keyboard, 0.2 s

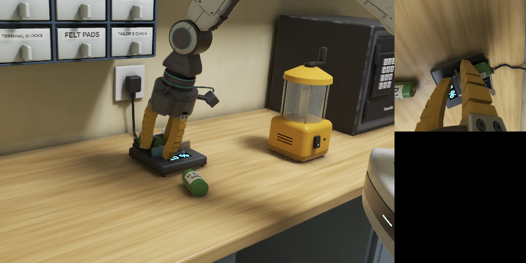R -58 332 885, -21 97 12, -61 -23 76, 36. Camera 371, 2 31 95, 100 -6 0

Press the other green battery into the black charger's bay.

> w1 x35
